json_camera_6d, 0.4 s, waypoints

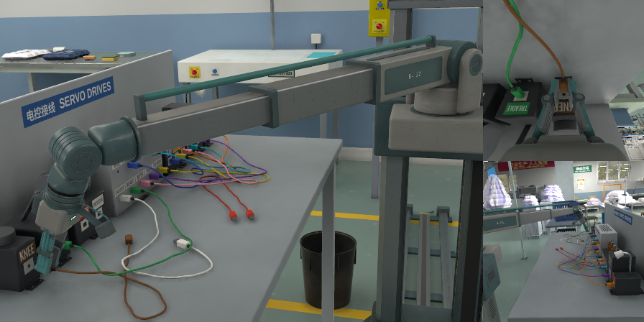R -353 184 1085, -32 87 38, -28 29 -91, 14. Base. Camera 537, -4 -95 -30
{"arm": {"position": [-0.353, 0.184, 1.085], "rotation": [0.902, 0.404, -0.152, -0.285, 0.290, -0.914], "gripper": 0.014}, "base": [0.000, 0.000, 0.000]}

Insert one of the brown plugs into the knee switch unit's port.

{"arm": {"position": [-0.362, 0.184, 1.089], "rotation": [0.902, 0.404, -0.153, -0.285, 0.291, -0.913], "gripper": 0.000}, "base": [0.000, 0.000, 0.000]}
